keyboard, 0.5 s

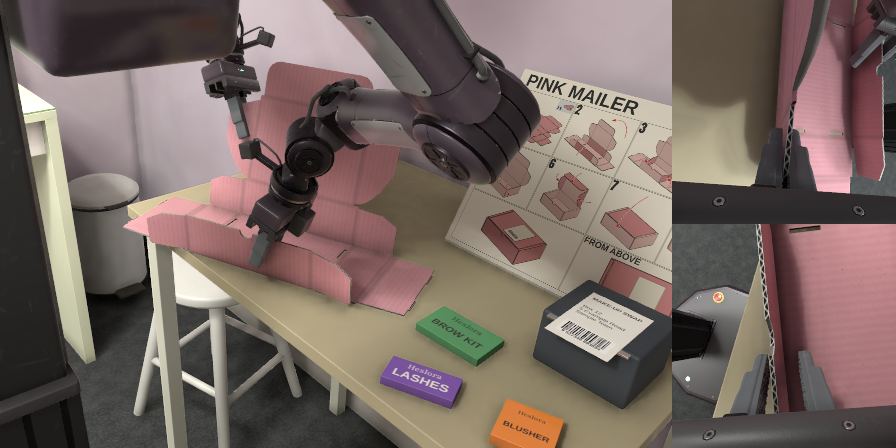R -88 514 861, -33 93 17, 45 0 89, 25. L -145 402 1101, 30 84 -45, -43 -31 -85, 3. Base. Camera 551, 2 47 88, 100 -5 0

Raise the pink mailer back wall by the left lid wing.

R> x25 L> z23
